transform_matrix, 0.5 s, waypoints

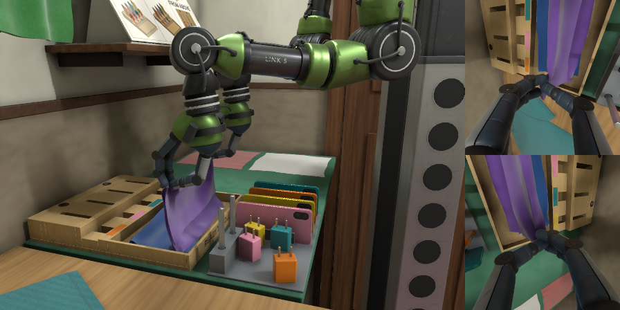R 395 106 140, 49 -13 -86, 83 -22 51, 0, tips 0 1 140, 12 -2 145, -12 9 143. L 441 296 139, 48 -13 -87, -84 22 -50, 0, tips 0 5 142, 12 -2 146, -12 -8 142. Base. Camera 290 913 350, 6 -97 -25, -100 -6 -1
right matrix: 0.256 0.832 0.492 0.395 0.967 -0.223 -0.127 0.106 0.004 0.509 -0.861 0.140; gripper: 0.000; thumb: 0.000 0.001 0.140; index: 0.012 -0.002 0.145; middle: -0.012 0.009 0.143
left matrix: -0.257 -0.837 0.483 0.441 -0.966 0.224 -0.127 0.296 -0.002 -0.499 -0.866 0.139; gripper: 0.000; thumb: 0.000 0.005 0.142; index: 0.012 -0.002 0.146; middle: -0.012 -0.008 0.142
base: 0.000 0.000 0.000

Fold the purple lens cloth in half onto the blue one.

right matrix: 0.256 0.814 0.521 0.358 0.967 -0.218 -0.135 0.115 0.004 0.538 -0.843 0.170; thumb: 0.000 0.015 0.131; index: 0.012 -0.020 0.134; middle: -0.012 0.000 0.138
left matrix: -0.257 -0.815 0.520 0.404 -0.966 0.217 -0.137 0.306 -0.001 -0.538 -0.843 0.169; thumb: 0.000 -0.013 0.131; index: 0.012 0.020 0.134; middle: -0.012 0.001 0.139
